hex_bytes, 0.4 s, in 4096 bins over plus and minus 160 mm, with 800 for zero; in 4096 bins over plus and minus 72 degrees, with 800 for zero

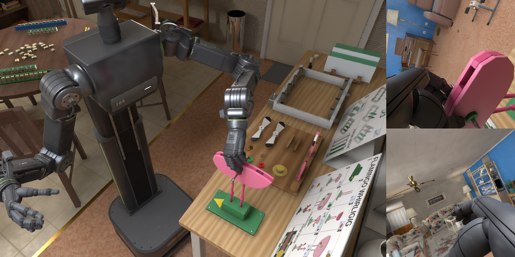R -375 597 365, 97 24 -1, 8 -35 -93, 81, tips 13 -10 103, 18 89 104, 3 90 105, -11 90 102, -24 88 86. L 115 700 550, 42 88 -23, 59 -7 80, 16, tips 13 -23 105, 20 -52 105, 4 -51 105, -8 -36 47, -18 -35 43. Base. Camera 981, -3 70 71, 100 4 0

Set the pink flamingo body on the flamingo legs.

8008008008008008000008008008008008008008008008008008008008008008008427FC836800800800FAC800800800800800800800800800800800800800800800800800800
